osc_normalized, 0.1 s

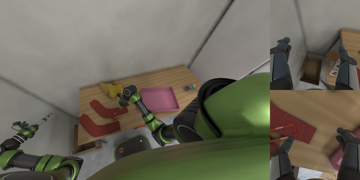R 445 -71 75, 25 -6 -97, 45 -88 17, 116, tips 0 -67 146, 12 66 146, -12 66 146. L 519 549 171, 85 8 -51, 8 -100 -2, 126, tips 0 75 145, 12 -74 147, -12 -74 147. Base. Camera 98 -25 821, 51 -21 -84, -37 -93 0

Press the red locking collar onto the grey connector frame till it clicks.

[-0.036, 0.102, -0.037, 0.008, 0.061, 0.030, -0.83, 0.000, 0.000, 0.000, 0.000, 0.000, 0.000, 0.000, 0.000, 0.000, 0.000, 0.000, 0.000, 0.000, 0.000, 0.000, -1.00, 0.000, 0.000, 0.000, 0.000, 0.000, 0.000, 0.000, 0.000, 0.000, 0.000, 0.000, 0.000]
